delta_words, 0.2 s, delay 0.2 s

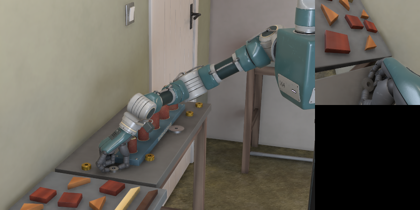R -140 757 1484, 0 100 0, -91 0 -41, 14, tips 18 26 106, 18 67 107, 6 44 69, -10 40 61, -21 40 55. Base. Camera 752, 0 34 94, 100 0 0

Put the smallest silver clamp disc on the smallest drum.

R right 2 up 20 away 2 ccw 1 close 14t500505498i501494498m500500495r500501496l500501497 B500500500
